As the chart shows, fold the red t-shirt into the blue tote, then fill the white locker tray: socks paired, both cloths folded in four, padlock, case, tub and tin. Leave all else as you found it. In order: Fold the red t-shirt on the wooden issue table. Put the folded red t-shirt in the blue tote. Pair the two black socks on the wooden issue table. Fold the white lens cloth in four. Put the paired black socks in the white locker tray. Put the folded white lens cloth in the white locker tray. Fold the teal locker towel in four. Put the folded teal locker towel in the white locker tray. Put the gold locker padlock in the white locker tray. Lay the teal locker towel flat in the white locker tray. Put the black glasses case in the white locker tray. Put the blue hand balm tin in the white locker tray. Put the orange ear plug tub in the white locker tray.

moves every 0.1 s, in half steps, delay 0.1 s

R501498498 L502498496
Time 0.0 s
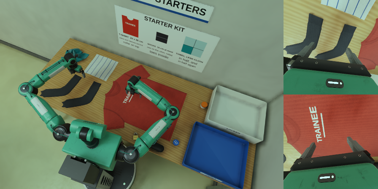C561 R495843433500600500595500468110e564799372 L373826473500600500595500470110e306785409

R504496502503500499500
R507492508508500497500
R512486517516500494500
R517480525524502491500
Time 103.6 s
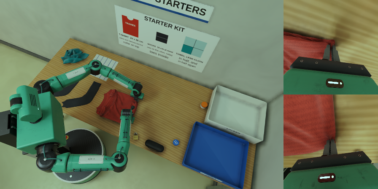C561 R483869378501600500595500467002e474789289 L502868433500600500595500467007e417789466

R496494500498500499500 L492498503500500500500
R496484500 L492488503499500497500
R494474499499500497500 L495476502500500496500
R495466497499500497500 L495468502500500496500
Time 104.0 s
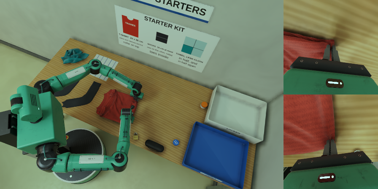C561 R482867378501600500595499467002e474788289 L501867434501600499595499468007e416788467

R495464497498500495500 L496464500500500496500
R494464499 L495464502497500496500
R493464501497500496500 L493462501497500496500
R488460501497500496500e501472507 L489458504498500495500e488476516
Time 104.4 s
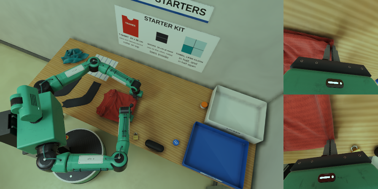C561 R482860378504600499594496467002e474784289 L500860435504600498595496468007e414785470

R483454503498500495500 L486454502
R481450502498500495500 L480450504498500495500
R479450503498500495500 L479448503498500495500
R480448504498500495500 L480448506498500495500
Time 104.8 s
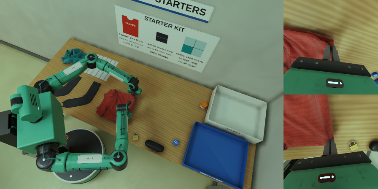C561 R479851379508600497594492467002e474778290 L498851435508600497594492468007e410779475

R479448503498500495500 L480448504498500495500
R480448504497500496500 L480450504498500495500
R480454504497500496500e498470514 L481452502498500495500
R486462502497500496500 L486460502
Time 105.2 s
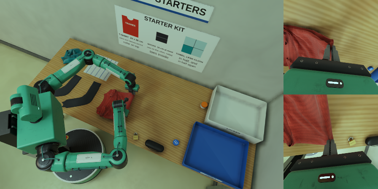C561 R475840380511599495594488468002e474772291 L494840437512599496594488468007e405775481

R489474499 L488474501498500499500
R494486499501500498500 L494486499
hold
hold
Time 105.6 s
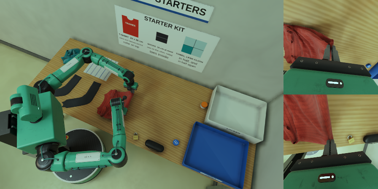C561 R473836381513599495594486468002e474768292 L492836437512599495594487468007e402773483

hold
L498498499501500498500
hold
R495490497 L495488497e501490498
R489478499499500497500 L492478498499500497500
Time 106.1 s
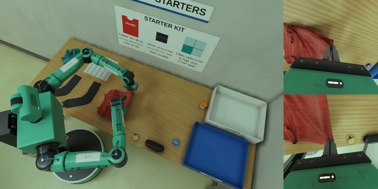C561 R473836381513599495594486468002e474768292 L492836437513599495594486468007e402773483

R484460501498500495500 L486460502498500495500
R478448505496500494500 L480446504498500495500
R473442505496500494500 L476440504498502495500
R474440503498500495500e493460515 L477440502496502494500
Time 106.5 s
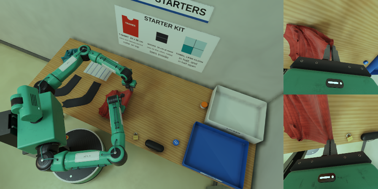C561 R470827381516598493593483468002e473764294 L489827438516599494593483468007e398769485

R475438502498502495500 L479438503497500492500
R475438502499502493500 L477438502499500493500
R474440503497500492500 L477438502498502495500
R476438504496500494500 L479436503496502494500
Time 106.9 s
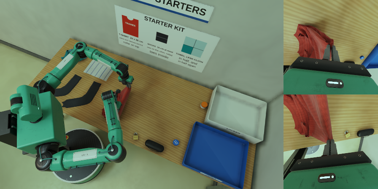C561 R465815383521597492592478467002e472755296 L485815439521598492592478467007e392765489

R476438504496502494500 L479438503497500492500e478478510
R477438502498502495500 L479438503499500493500e479474508
R478436501499500493500 L481436498499502493500
R481436498497500492500e484456510 L486434496497502492500
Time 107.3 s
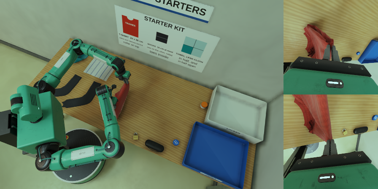C561 R460802384525596490591473467002e469748300 L481802440525596490591473467007e387760492

R486436496497502492500e482456509 L489436495497502492500
R489434495497502492500e481456507 L491434496497502492500
R489436495497502492500e472440503 L494434495497502492500
R489436495497502492500e466432502 L494434495497502492500
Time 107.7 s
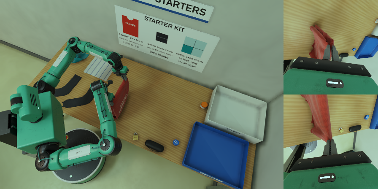C561 R458789384530595488589468467002e465738301 L479789440531594488588467467007e383756493

R488434497498502490500e466436502 L492432494499502493500
R488434497498502490500e460434501 L491432496499500493500
R489434495497502492500e462440502 L494434495497502492500
R490436493497502492500e469456501 L494438495497502492500
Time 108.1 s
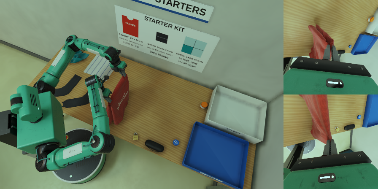C561 R456775384536592486586461466002e458724302 L477775439535593486586462467007e381752493

R491448496e477468502 L495448496499502493500
R493466497498500495500e479472501 L495464496498500495500
R495480496e486482502 L497480496499500497500
Re495496502 L497492496
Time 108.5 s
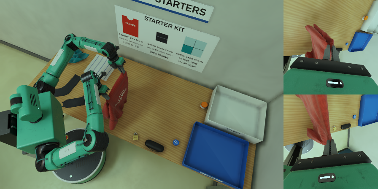C561 R454766383539591484584458466002e452715302 L477766439539591484584458466007e380749493

R499498497
hold
hold
hold
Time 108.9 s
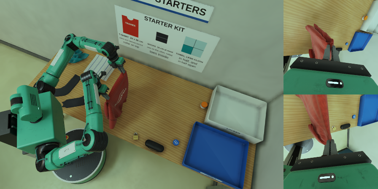C561 R454766383539591484584458466002e451714302 L477766439539591484584458466007e380748493

L497496496
R498498495
L498496495
hold
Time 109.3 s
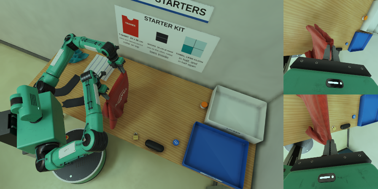C561 R454766383539591484584458466002e451714302 L476766439539591484584458466007e380748493

hold
R497498496
hold
R497496496 L499496497
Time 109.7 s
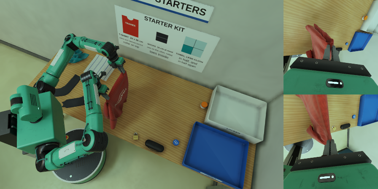C561 R454766383539591484584458466002e451714301 L476766439539591484584458466007e380748492

R497486496e502490501 L499488497e503490499
R499472497e502476501 L497472496e503476499
R497458496e502464501 L497458496e503462499
R497450496e500458500 L497448496e504458497
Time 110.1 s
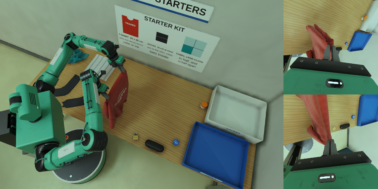C561 R454762383539591484584458466002e451712301 L477762439539591484584458466007e380746492

R497446496e500456500 L497444496e505456498
R499448497e502458501 L497446496e505456498
R499452497e502458501 L499452497e503456499
R499456497e502460501 L499456497e503458499
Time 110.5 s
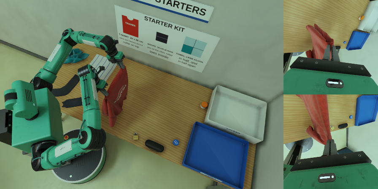C561 R454751383539591484584458466002e450702301 L476751439539591484584458466007e380736492

R497458496e502460501 L499458497e503460499
R497458496e504462502 L497458496e503462499
R498456495e504462502 L497456496e503460499
R498456495e502460501 L497454496e503458499
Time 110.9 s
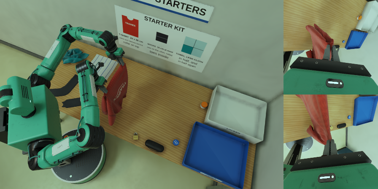C561 R454743383539591484584458466002e450693301 L476743439539591484584458466007e380727492

R497458496e502460501 L499456497e503460499
R497460496e504462502 L499460497e504462500
R497470496e505466503 L497470496e502466501
R499482497e505480503 L497482496e502480501
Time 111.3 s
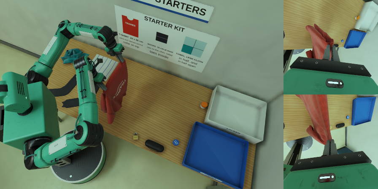C561 R454734383539591484584458466002e450684301 L476734439539591484584458466007e380718492

R499494497e504494502
hold
hold
hold
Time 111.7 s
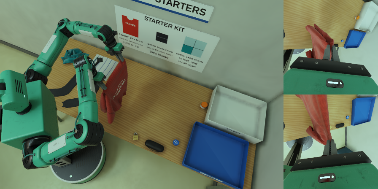C561 R454734383539591484584458466002e451681301 L476733439539591484584458466007e380716493

hold
hold
hold
hold
hold
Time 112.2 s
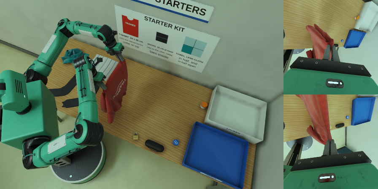C561 R454733383539591484584458466002e451681301 L476733439539591484584458466007e380716493

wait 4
R497500496 L498500495
R497510496e502516501 L498510495e504514497
R497526496e502532501 L499524497e504530497
R499540497e502546501 L499538497e503544499
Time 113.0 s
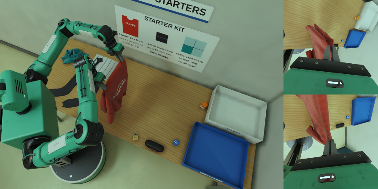C561 R454734383539591484584458466002e451682301 L476734438539591484584458466007e380716493

R499548497e504550502 L499548497e503550499
R499552497e505552503 L499552497e502552501
R498546495e504548500 L497546496e503548499
R498544495e504546500 L497542496e503546499
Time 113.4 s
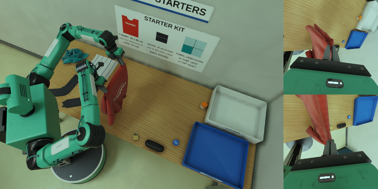C561 R454745383539591484584458466002e451692302 L477745439539591484584458466007e380726493

R495538496e502544501 L497538496e503544499
R497540496e501546503 L497538496e503544499
R497540496e502546501 L497540496e504546497
R499542497e502546501 L500542496e505546498
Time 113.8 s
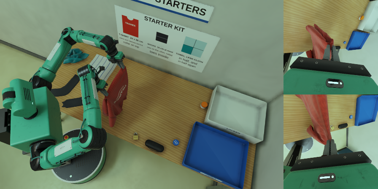C561 R454754383539591484584458466002e451701301 L476754439539591484584458466007e380735493

R499540497e502544501 L500540496e505544498
R497538496e502544501 L497536496e504542497
R497532496e500542500 L497530496e504540497
R497520496e498534499 L497520496e504532495
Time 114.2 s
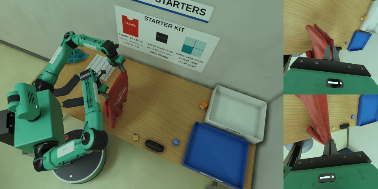C561 R454763383539591484584458466002e451710302 L476763439539591484584458466007e380744493

hold
R497500496
hold
hold
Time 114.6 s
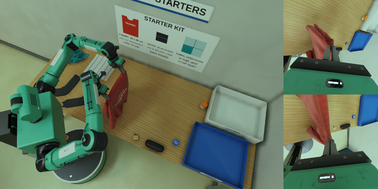C561 R454765383539591484584458466002e451714301 L476765439539591484584458466007e380748492

hold
L499500497
hold
L496498498
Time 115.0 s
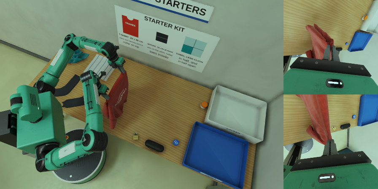C561 R454766383539591484584458466002e451714301 L476766439539591484584458466007e380748493

R490498502502500501500 L489496504
R482498511503500504500 L481496513501500503500
R466496526503500508500 L466496526504500506500
R452496537504500511500 L453498535506500511500
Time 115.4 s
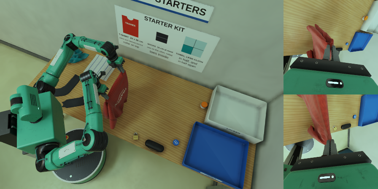C561 R453766384538591485585459466002e451714302 L475766440538591484585459466007e378748493

R443496542505500513500 L445498543506500511500
R440496543505500513500 L442496544505500513500
R440496543507500514500e487502542 L441494545505500513500
R442496544507500514500 L444494545507500514500
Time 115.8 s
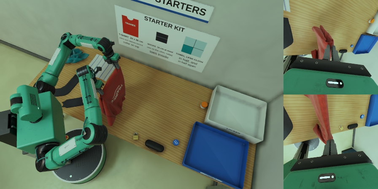C561 R442765393530594487588467465002e449715311 L464765449531594488588467465007e372749497

R443494542505500513500 L443496542508500512500e466500511
R442496539505500513500 L444498540506500511500e464500512
R445502534506500511500 L446502536506500511500
R446506526506500511500 L447506528504500511500
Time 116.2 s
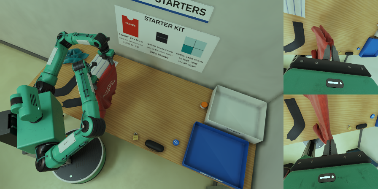C561 R431765403521597491590477464002e446715320 L453765459522597492590476464007e363750499

R450510518504500511500 L449510520504500511500
R450512517504500511500 L450510517504500511500
R449512514505500509500 L451512515504500511500
R449512514505500509500 L451512515504500511500
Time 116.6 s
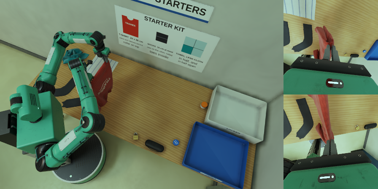C561 R420767409514599494592485463002e445717325 L442767464515599494592484463007e357752502

R461514513503500508500 L461516513505500509500
R475520506503500508500e503512512 L475520506504500506500
R494528499504500506500e511514501 L494528499504500506500
R508532493502500505500 L508532493502500505500
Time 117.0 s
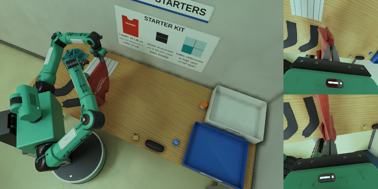C561 R412771412509600496592491463002e444719329 L434771468509599497592490463007e352755503

R517536488502500505500 L517534488502500505500
R521536488 L520534490
R524538487501500503500 L526538488503500504500e524500496
R529540485501500503500 L530540483503500504500
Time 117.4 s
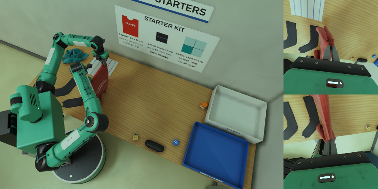C561 R415778411505600498593494463002e449723327 L438779466506600498593494463007e354756503

R537544482503500504500 L535542481
R542544480503500504500 L541544479501500503500
R541544479501500503500e527530475 L542544482501500503500
R540544481501500503500e524528476 L540542481501500503500
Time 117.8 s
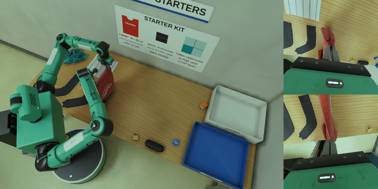C561 R423788408503600499593497463002e455729322 L445788463504600499593496463007e361757502

R539542483501500503500e524530476 L538542480501500503500
R540544481501500503500e527534475 L540544481503500504500
R541544479503500504500e527538475 L541544479503500504500
R542544480503500504500e525536474 L542542480501500503500
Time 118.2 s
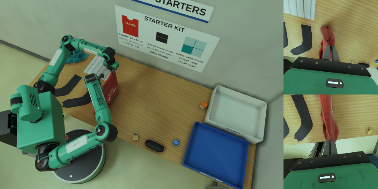C561 R431797404501600500593499463002e460735317 L454798460501600500593499463007e370758499

R542544482e522534477 L540544481501500503500
R540546481501500503500e519532478 L540544481501500503500
R540544481 L540544481503500504500
R540544481503500504500 L540542481
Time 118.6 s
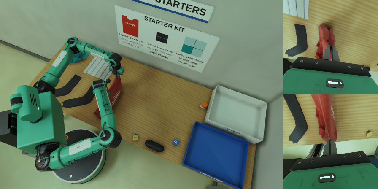C561 R440807400498600501593502463002e465742311 L463808456498600500593502463006e379761496

R542544482 L540544481501500503500
R541546479501500503500 L540544481501500503500e548510474
R542544482501502503500 L540544481503500504500e548512472
R542544482 L542542482e549516470
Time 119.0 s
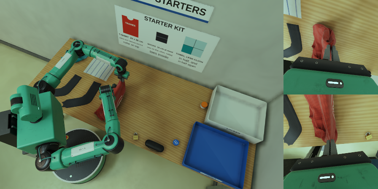C561 R449817397496600502593504463002e468749306 L472817453496600501593504463006e389764491

R542544480501500503500 L542544482
R542544480 L540544481502500501500
R540544481501500503500 L541542479501502503500
R542544482502500501500 L542542480
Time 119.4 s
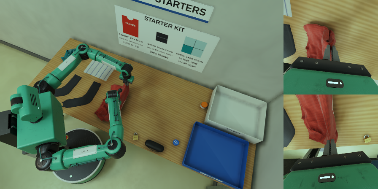C561 R458827393494600502593507463002e471756302 L480827449494600503593506463006e398767486

R542544480502500501500e508532482 L542542480502500501500
R542544480502500501500e507528485 L540542481
R541544479 L540542481502500501500
R540542481501500503500 L540544481501500503500
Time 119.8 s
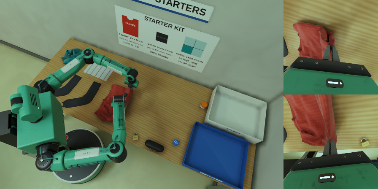C561 R467836390493600503592508463002e473762298 L490836445493600503592508462006e407772479

R542544482 L542544482
R543544483 L542544482502500501500
R539542483502500501500 L539540483502500501500
R534538483 L534538483
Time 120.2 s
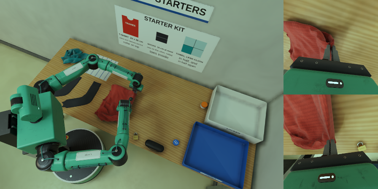C561 R476846386491600503592510463002e474769295 L499846442491600504592509463006e415778470

R532534484e502524496 L532534484
R531532486e501520498 L531532486
R530532488e500518500 L530530488
R528532487 L528530487e530522445
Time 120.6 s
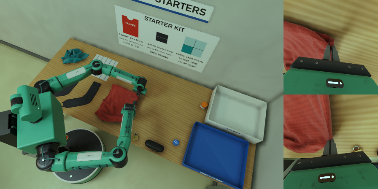C561 R483854383490599504592510463002e474773293 L506854439491600504592510463006e421783460

R528530487 L526530486e531520442
R528528487 L528526487
R521526488 L520526490
R517516492 L514516493
